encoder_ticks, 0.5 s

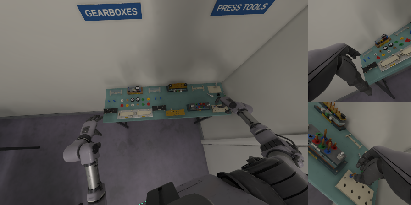R joints -19 52 69 81 -22 -29, 317 -650 74, 3 0 -100, 99 -12 3, 20, tips 15 29 124, 22 65 125, 5 64 125, -11 40 66, -27 38 59. L joints -14 14 123 22 -59 -7, 436 276 231, 21 -9 -97, -94 24 -23, 96, tips 15 12 123, 26 -105 124, 5 -106 125, -16 -106 122, -40 -102 103. Torso joints 646. Base. Camera 212 -19 933, 34 -13 -93, -35 -94 0
1835,2635,2834,2969,1793,1715,20,15,29,124,22,65,125,5,64,125,-11,40,66,-27,38,59,1887,2209,3449,2297,1382,1972,96,15,12,123,26,-105,124,5,-106,125,-16,-106,122,-40,-102,103,646,0,0,2048

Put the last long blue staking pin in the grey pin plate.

1953,2565,2668,3063,1753,1490,20,15,29,124,22,65,125,5,64,125,-11,40,66,-27,38,59,1887,2209,3450,2297,1382,1972,96,15,12,123,26,-105,124,5,-106,125,-16,-106,122,-40,-102,103,646,0,0,2048
